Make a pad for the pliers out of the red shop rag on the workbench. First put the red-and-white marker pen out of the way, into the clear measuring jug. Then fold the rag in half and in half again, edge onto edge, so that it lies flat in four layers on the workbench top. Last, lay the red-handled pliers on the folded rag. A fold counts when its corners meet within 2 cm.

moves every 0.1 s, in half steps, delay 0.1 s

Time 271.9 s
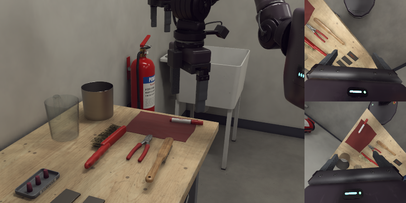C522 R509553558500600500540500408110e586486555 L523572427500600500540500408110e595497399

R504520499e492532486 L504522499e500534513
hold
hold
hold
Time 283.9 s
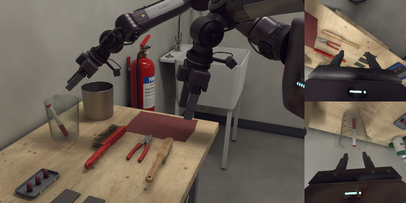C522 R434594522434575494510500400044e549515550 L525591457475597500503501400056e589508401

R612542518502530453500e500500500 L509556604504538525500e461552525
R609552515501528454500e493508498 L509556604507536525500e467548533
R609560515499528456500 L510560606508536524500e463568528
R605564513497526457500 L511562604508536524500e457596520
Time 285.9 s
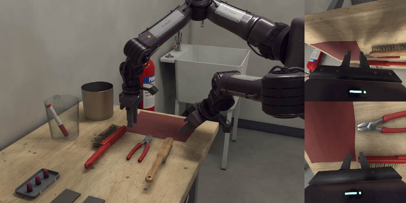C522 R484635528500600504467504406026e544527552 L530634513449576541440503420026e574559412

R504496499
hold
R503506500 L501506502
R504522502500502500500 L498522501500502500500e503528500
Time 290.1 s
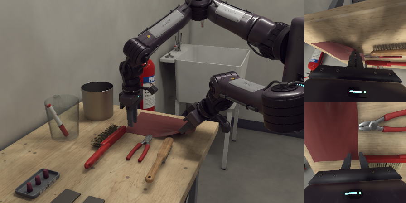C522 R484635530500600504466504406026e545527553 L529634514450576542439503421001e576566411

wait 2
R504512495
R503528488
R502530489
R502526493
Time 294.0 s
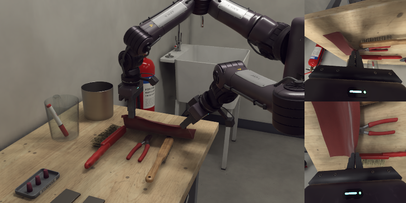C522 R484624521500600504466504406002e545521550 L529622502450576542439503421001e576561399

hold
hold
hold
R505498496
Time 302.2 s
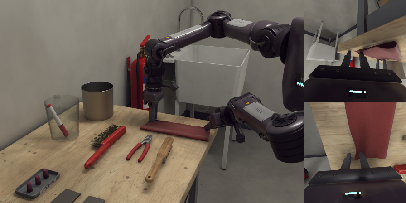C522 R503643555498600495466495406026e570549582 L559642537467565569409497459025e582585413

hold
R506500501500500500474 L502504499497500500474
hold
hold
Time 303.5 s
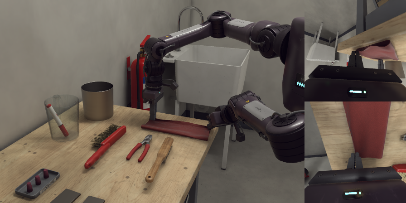C522 R503640555498600495466495406002e570546582 L558638536467566568409497459001e581584411

R502460483e491472492 L500462483
R504482492e498484497
R504496499e500498500 L502498499
Re496502498
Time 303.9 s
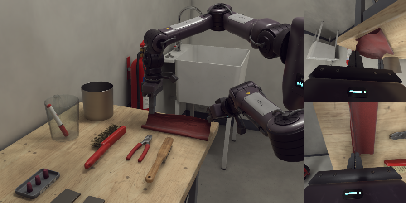C522 R502633552498600495466495406002e569542581 L557632533467566568409497459001e581582409

L503498500
hold
hold
hold
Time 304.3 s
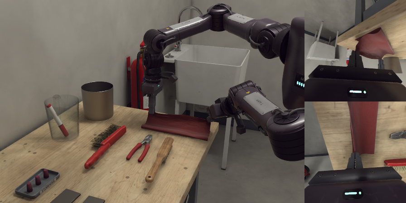C522 R502634552498600495466495406002e569542581 L557632534467566568409497459001e580582409

hold
R500478490504502499500e484470485 L498482484503502498500
R493460475509502498500e467438467 L493462470504506495500
R489456456509500498500 L489456456
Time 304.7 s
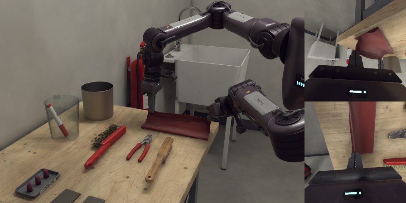C522 R501629550499600498465498406002e566535578 L556628531470565570408499461001e580581405

R486458448504498499500 L486458448
R485466446 L482468446
R483476445 L482476446
R483486440 L481486442
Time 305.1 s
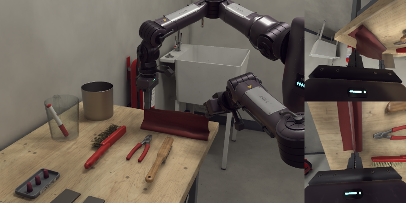C522 R497622538500600501466500406002e559526570 L552621519471565570408500462001e581578395

R481494439e460488457 L481494439e511486449
R481506439 L480508437
R481518442 L481520442
R482528446 L485530446
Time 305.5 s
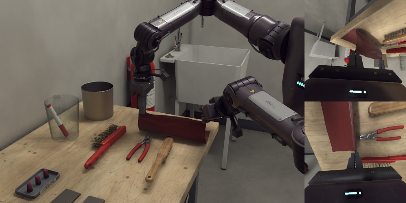C522 R492624524500600501466500406002e551524560 L547622505471565570408500462001e585576383

R485534451 L485536451
R488538461 L488540461
R493536470 L493536470
R498520484 L498522484
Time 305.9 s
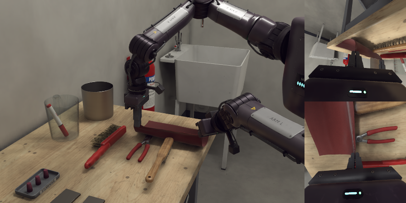C522 R489633515500600500466500406002e544526552 L544630497471565570408500462001e589579377

R502504496
hold
hold
hold
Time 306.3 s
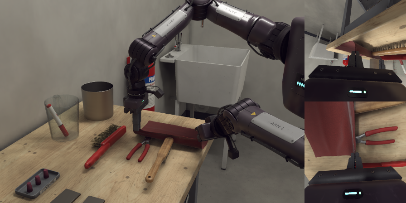C522 R489633515499600500466500406002e544526552 L544632496471565570408499462001e590580376

hold
R500498500 L500498497
R501496502
hold
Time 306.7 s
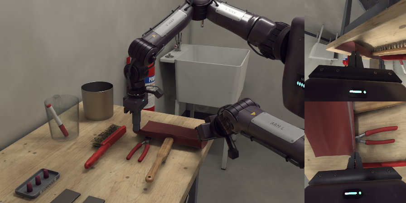C522 R488633515500600500466500406002e544526552 L543631496471565570408499462001e590580376

R503498500
hold
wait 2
R509482516498500501500 L508482517
R515466536494500502500 L514464535
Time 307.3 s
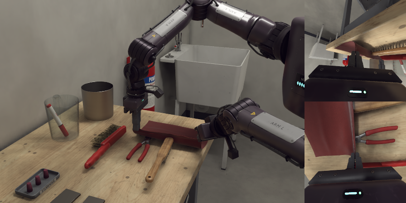C522 R489633516500600500466500406002e545526554 L543631496471565570408500462001e589580378

R521460551490500503500 L520458550e474484535
R525464559490500503500 L525462559e471484545
R526470561488500504500 L524472562
R525478559486500505500 L522482561
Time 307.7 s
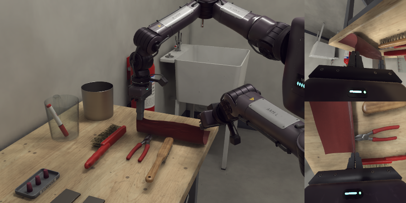C522 R493625527497600492466492406002e558529570 L547623508471565570408499462001e583577387

R524492557486502505500 L520494560
R524506555486502505500 L521506557
R520514543489500506500 L517514545
R516516528492498503500e527598519 L511518532
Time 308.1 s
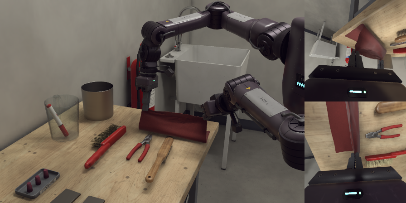C522 R497625540492598480466478408002e570551582 L552623523471566570408499462001e581579398

R515518524496500501500e519552508 L509518526
R515518526496500501500e520530507 L509518521
R514520525497500502500e519526506 L510524523
R513532528e519516506 L509534526
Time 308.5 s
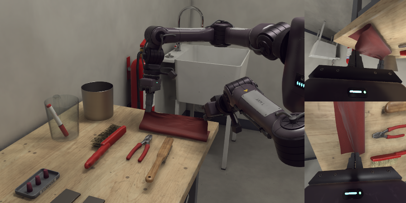C522 R499629545491597476467475409002e575562584 L553628527471565570408500462001e581581404

R511530522e511502504 L510530520
L505514506
R502498499
L502498496
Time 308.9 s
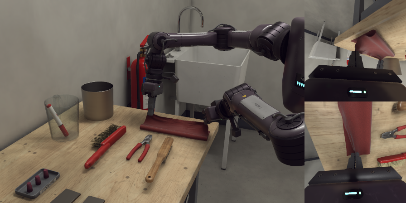C522 R501634549491597476467475409002e577563585 L554633531471565570408499462001e581583406

R504498499498500501500
hold
hold
hold
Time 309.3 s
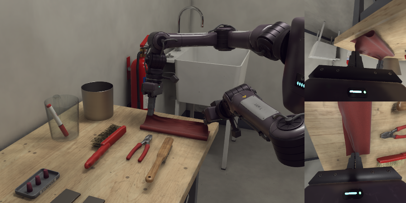C522 R501634549491597476467474409002e578564585 L554633531471565570408499462001e581583406

hold
R505498496
hold
hold
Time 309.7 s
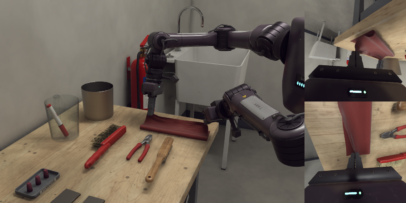C522 R501634549491597476467474409002e578564585 L554633531471565570408500462001e581583406

hold
R505512504 L503514508
R507528510e498490501 L505530514
R506534511e500482503 L506536511
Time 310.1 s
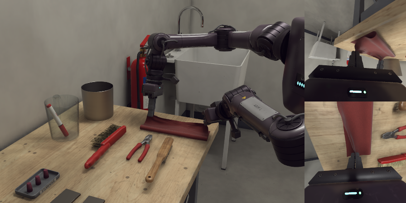C522 R501638550491597476467474409002e578563585 L554636533471565570408500462001e582584408

R504528505500500500516e494490499 L504530505500500500517
R504510499e496500498 L503516500
R502492499e497496500 L502500499
R504492499
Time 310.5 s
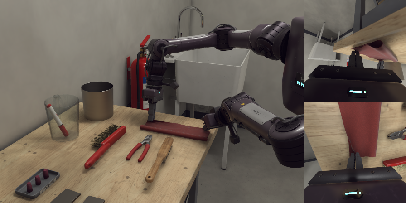C522 R501641551491597476467474409018e578563585 L554640533471565570408500462009e582586409

hold
hold
R504496502 L504496499
R510488513 L518488504e498494507
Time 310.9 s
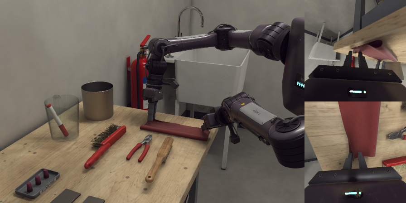C522 R501641551491597476467474409018e578563585 L554640533471565570408500462018e582586409

R514476525e514502505 L529478508e496490508
R513464520e508492504 L523464507
R508458507e500482503 L510458503
R503470498 L504472499
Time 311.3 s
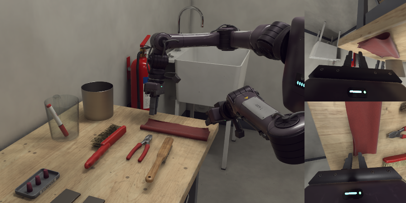C522 R503634555491597476467474409018e581563586 L558633535471565570408500462018e581583410

L500490497
hold
hold
L504498499
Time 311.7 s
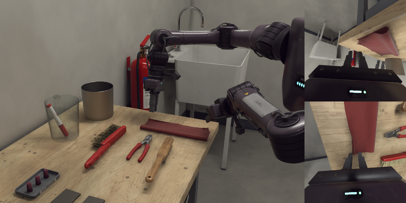C522 R503633555491597476467474409018e581562586 L558632535471565570408500462018e581583410

hold
R498502491504500499482 L496502495500500500482
R491510479512500496500 L483508488
R489518468518500494500 L472514483
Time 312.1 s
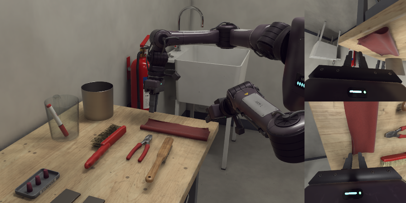C522 R502634553493598480467478408016e577559585 L556633534471566570408500462018e581583409

R489522466522500493500 L467520480
R493522475522500493500 L479524486
R502522489520500493500e445442464 L496526495
R508520504515500494500 L512522503
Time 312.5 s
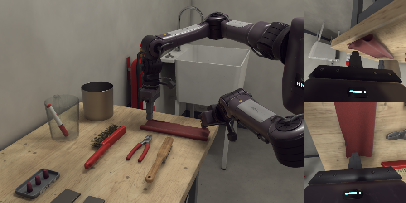C522 R500640547499600496466496406000e565547579 L551638531471566570408500462000e582585407

R508510517509500498500 L522510509
R511508522 L524506509
R513508523 L522506509
R510506517 L516504505
